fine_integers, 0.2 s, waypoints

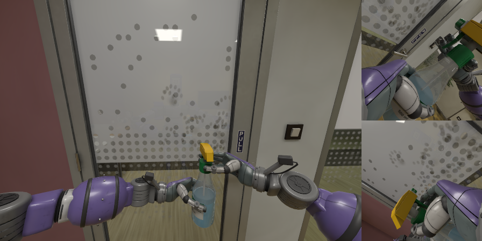R 522 -1 434, -23 97 1, 97 23 0, 47, tips 17 16 125, 23 77 125, 6 80 125, -10 41 59. L 503 -10 316, -40 -91 -14, -92 40 0, 61, tips 18 -11 124, 19 -88 126, 3 -85 125, -13 -87 121. Base. Head 10 12. Camera 168 16 645, 96 17 -21, 17 -98 0
52225,-58,43356,-10282,-13055,-10402,4745,1656,1625,12455,2319,7732,12542,590,8009,12530,-982,4058,5857,50297,-995,31649,9748,-14949,8510,6061,1775,-1112,12407,1894,-8803,12638,331,-8545,12510,-1309,-8670,12145,0,0,0,1750,2105

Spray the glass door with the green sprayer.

51422,2021,43241,-9705,-13481,-9832,4739,1656,1625,12355,2333,7810,12534,598,8081,12500,-985,4063,6009,49675,857,31654,10309,-14692,9180,4573,1773,-6013,10807,1953,-6752,12597,408,-6553,12116,-1207,-7874,12110,-11,-18,0,1745,2118
